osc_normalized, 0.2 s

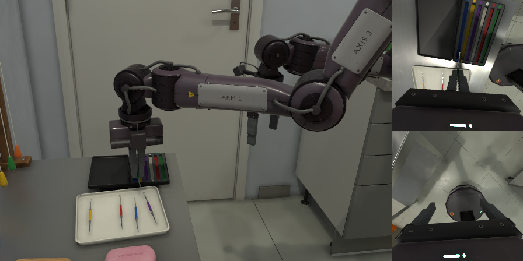R 368 75 92, 0 0 -100, 0 -100 0, 110. L 528 369 53, 0 0 -100, -64 -77 0, 4. Camera -21 923 514, 52 -74 -42, -81 -59 3

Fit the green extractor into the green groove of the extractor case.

[0.000, 0.000, 0.000, 0.000, 0.000, 0.000, -1.00, 0.050, -0.292, -0.007, 0.004, 0.002, -0.070, 0.99]
